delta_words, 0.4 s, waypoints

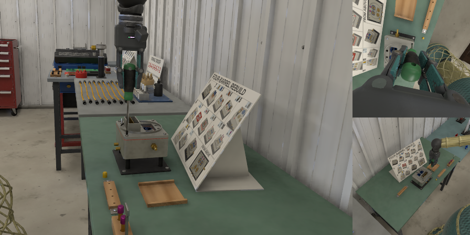R -121 146 920, -1 100 0, -97 -1 -24, 31. Base. Camera 413, 1 26 97, 100 -6 0

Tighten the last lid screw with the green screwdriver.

R right 2 down 2 near 1 tipnear 1 cw 38 close 31 B500500500
